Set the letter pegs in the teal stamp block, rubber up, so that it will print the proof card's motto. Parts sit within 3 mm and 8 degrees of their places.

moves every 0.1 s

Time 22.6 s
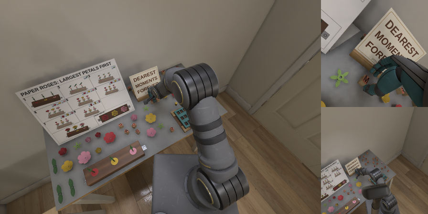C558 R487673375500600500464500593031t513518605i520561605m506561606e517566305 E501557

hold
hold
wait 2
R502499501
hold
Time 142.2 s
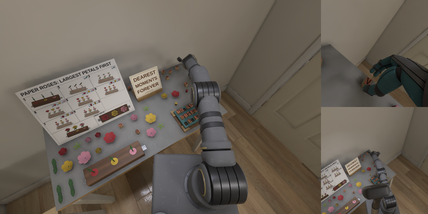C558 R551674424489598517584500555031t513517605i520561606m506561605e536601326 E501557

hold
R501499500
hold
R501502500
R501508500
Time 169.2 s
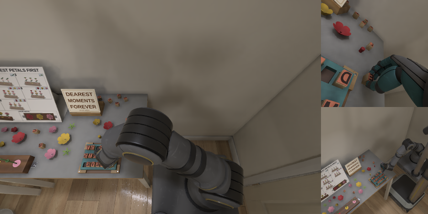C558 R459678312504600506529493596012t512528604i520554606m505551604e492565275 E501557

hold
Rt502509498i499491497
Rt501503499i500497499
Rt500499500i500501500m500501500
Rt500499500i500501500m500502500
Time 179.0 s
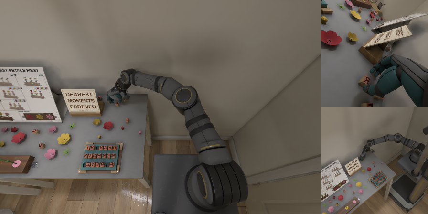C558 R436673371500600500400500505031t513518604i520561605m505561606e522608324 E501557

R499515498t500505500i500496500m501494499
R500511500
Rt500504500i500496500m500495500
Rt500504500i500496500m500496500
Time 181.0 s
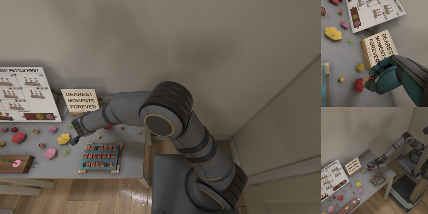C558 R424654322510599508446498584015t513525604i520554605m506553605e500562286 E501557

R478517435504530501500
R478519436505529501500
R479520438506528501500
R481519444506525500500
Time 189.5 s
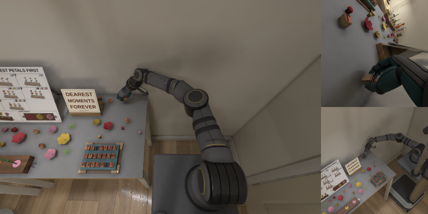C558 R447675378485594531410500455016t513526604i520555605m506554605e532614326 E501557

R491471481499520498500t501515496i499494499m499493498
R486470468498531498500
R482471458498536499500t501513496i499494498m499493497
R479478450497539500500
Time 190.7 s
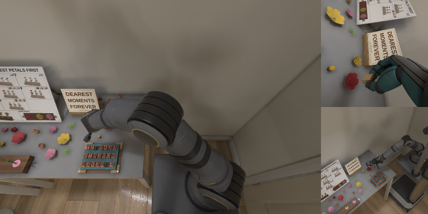C558 R428660332519596519435498576015t513527604i519555605m505554605e497564283 E501557

R487506446501544504500
R489508447503543504500
R492511449504540505500
R494512454506534504500
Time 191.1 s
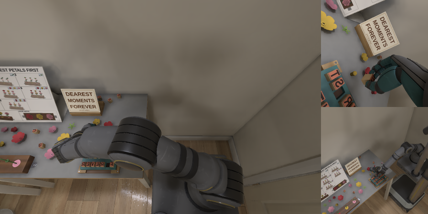C558 R424663313520597512481492598015t513527604i519555605m505554605e487571274 E501557

R497512463507526504500
R499509474506518502500
R500506487
hold
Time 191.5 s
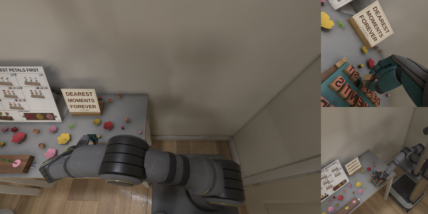C558 R423666304520597514502485599015t513527604i519555605m505554605e481579268 E501557

hold
R501500501500500500500
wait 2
R501505499501497500500
R501511498502494499500
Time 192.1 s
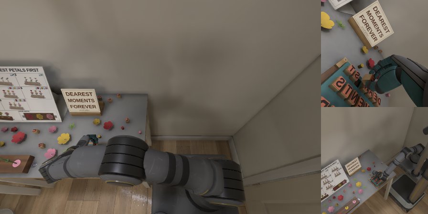C558 R423666304520597514502485599015t513527604i519555605m505554605e481579267 E501557

R501514499502494499500t500512496
R500512500
R500508501
R501505501
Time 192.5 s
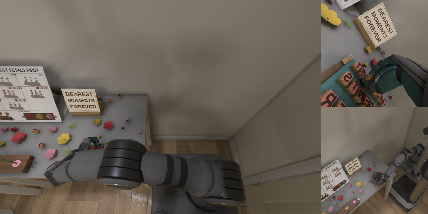C558 R423671304520596517496483598015t513526604i519554605m505554605e480581267 E501557

R502502500
R503500499
R502500499497500498500
R501501501494500494500
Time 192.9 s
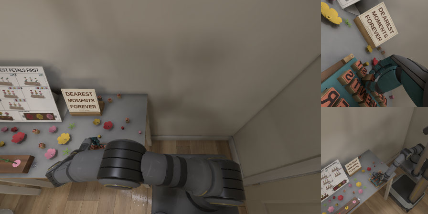C558 R423671303521596517496484599015t513526604i519555605m505554605e480581267 E501557

R499502502491500491500
R498503503490500490500
R498505503491500492500
R498507503493500494500
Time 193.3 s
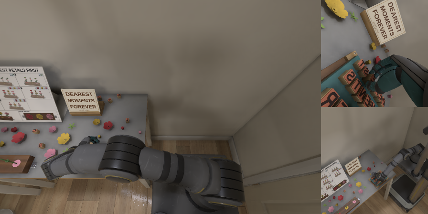C558 R423673304531595506495495600015t513527604i519555605m505554605e478586270 E501557

hold
hold
R501500500499500500500
hold
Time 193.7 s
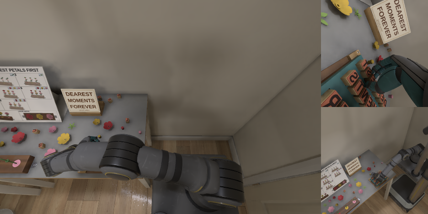C558 R423674304534594503495499600015t513527604i519555605m505554605e478588272 E501557

hold
R501499500t500509498i500495499m500494498
R501498500t500503499i500498499m500498499
Rt500499500i500501500m500501500
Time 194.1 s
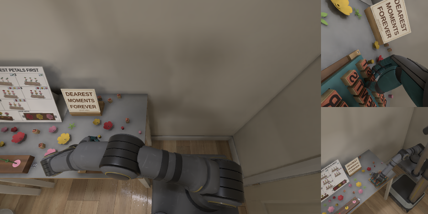C558 R423674304534594503495499600016t513526604i520555605m505554605e478588272 E501557

Rt500499500i500501500m500501500
R500498500t500498500i500502500m500502500
R500496501t500498500i500502500m500502500
R501490501t500497500i500503500m500503500
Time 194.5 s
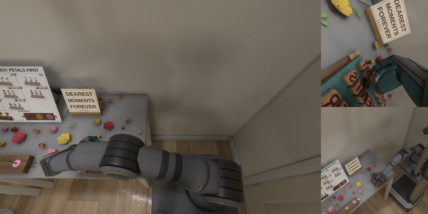C558 R422673304534594503495499600021t513524604i520558605m505557605e478588272 E501557

R501483503500498500500t500497500m500502500
R499477510500491501500t500495500i500503500m500503500
R496473519500482501500i500501500
R493469528499474502500
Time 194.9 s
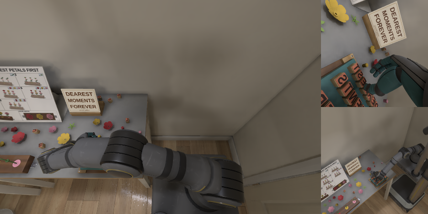C558 R422666307533594506485499599028t513519604i520561605m505560605e480581273 E501557

R491465533499468502500
R490462536498465501500t500499500
R490460537498465500500
R491460539497466499500
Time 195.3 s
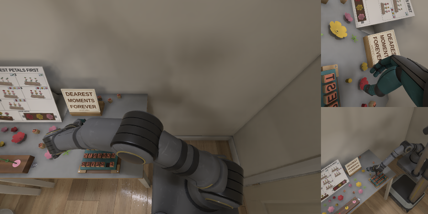C558 R418654319528595516447501585030t512518604i520560605m505561605e489570278 E501557

R491461540497466500500
R492464540496468501500
R493468537496470502500
R494474530497475503500
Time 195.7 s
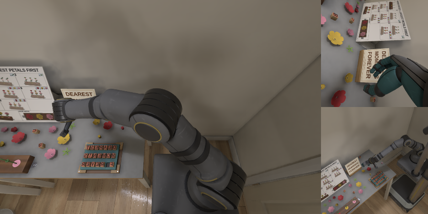C558 R414641333520596522418504557030t512518604i520560605m505561605e498565287 E501557

R496481522498481502500
R498489512499488502500
R500495506
hold
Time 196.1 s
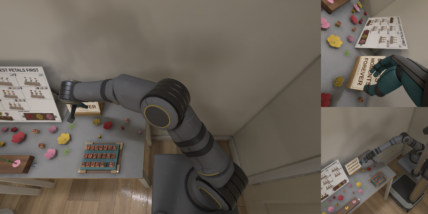C558 R413636339513596523409502541030t512518604i520560605m505561605e502566293 E501557

hold
R501500500
hold
hold
hold
R502500501
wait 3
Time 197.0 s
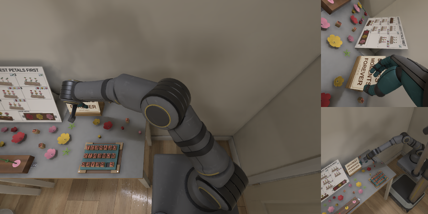C558 R413636339513596523409502541030t512518604i520560605m505561605e502566293 E501557

B501500500
B508500500
B522500500
B538500500
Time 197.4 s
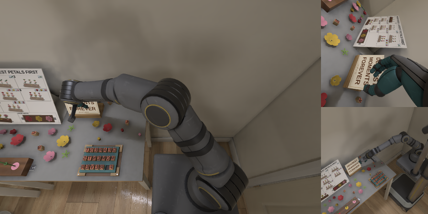C557 R413636340513596524409502541030t512518604i520560605m505561605e502566293 E501557

B550501500
B557501500
B560500499
B557500499
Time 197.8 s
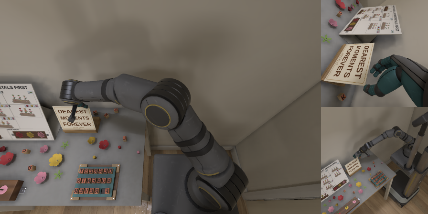C558 R413636339513596523409502541030t512518604i520560605m505561605e502566290 E501557

B550500500
B538501500
B523500500
hold
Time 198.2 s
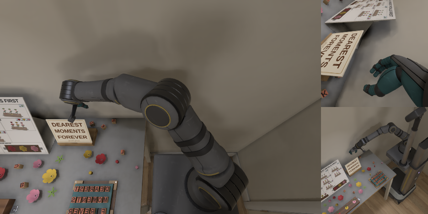C558 R413636339513596523409503541030t512518604i520560605m505561605e502566292 E501557

hold
R501498498
hold
hold
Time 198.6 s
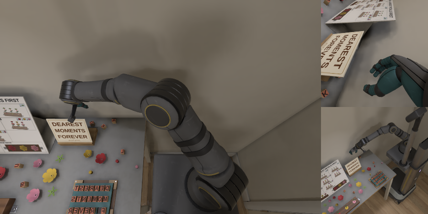C558 R413636339513596523409502541030t512518604i520560605m505561605e502566293 E501557

hold
hold
R500509502499495500500
R498519503498489500500
R497534504497480501500
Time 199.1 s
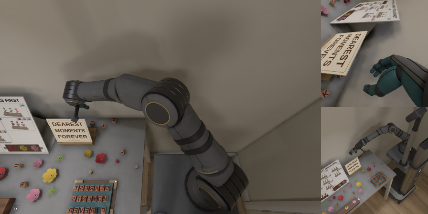C558 R412640340512597523406503534030t512518604i520560605m505561605e502567295 E501557

R495542504496475502500
R495548505497473502500
R494549504498474502500
R495547501499476502500
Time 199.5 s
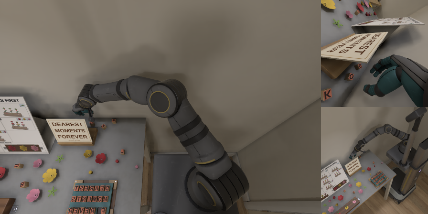C558 R410657341503597522400502502030t512518604i520560605m505561605e503579307 E501557

R495542499499478502500
R496535497499481502500
R496529497499484502500
R498521496499488501500
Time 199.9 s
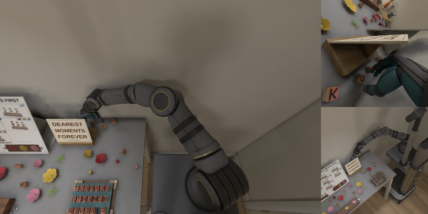C558 R407670340496598521402501479030t512518604i520560605m505561605e504594315 E501557

R499514497499491501500
R500507498
hold
hold
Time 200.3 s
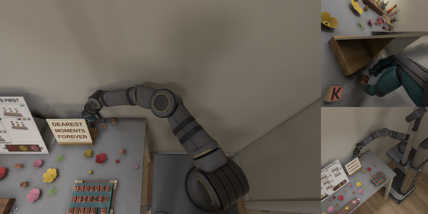C558 R407673339494598520404500473030t512518604i520560605m505561605e504599316 E501557

hold
R500506499
R500512499t500503500i500498500m500497500
R500514499t500505500i500496500m500495500
R501510500m500495500
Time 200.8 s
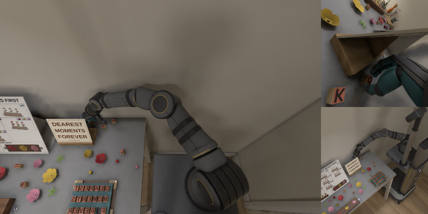C558 R407676339495598520404500473026t513520604i520559605m505558605e503601316 E501557

R501505500t500504500i500496500m500495500
R501502500t500504500i500496500m500495500
Rt500504500i500496500m500495500
Rt500499500i500496500m500500499
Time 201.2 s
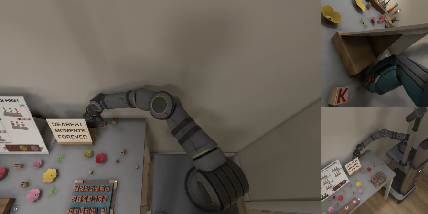C558 R407678339494598520404500474018t513524605i520554605m506554606e503602316 E501557

Ri500498500
R501498500t501506499i500499500m500496499
R501491500t501513497i500498499m500493498
R501482500t502516496i499496499m499492498
